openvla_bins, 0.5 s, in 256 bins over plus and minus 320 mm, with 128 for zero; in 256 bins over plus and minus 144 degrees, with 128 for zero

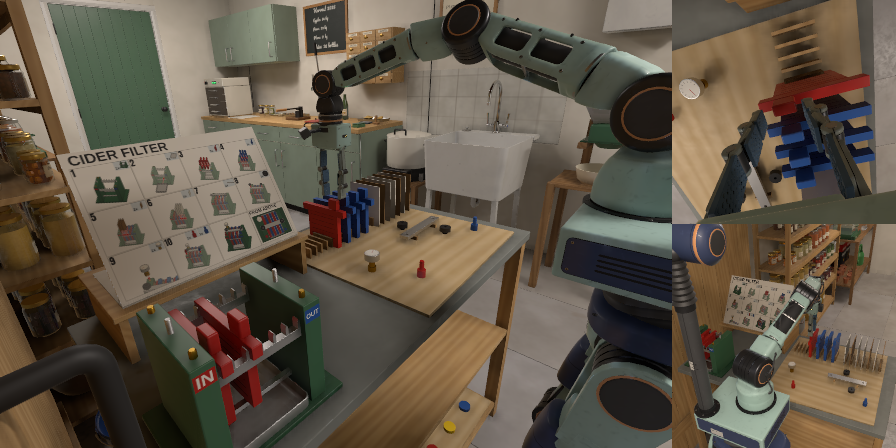R -7 -98 1027, 4 93 37, -74 -22 63, 48. Base. Camera 486, -4 -92 -38

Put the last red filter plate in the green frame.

129 139 133 128 128 128 89 128 128 128
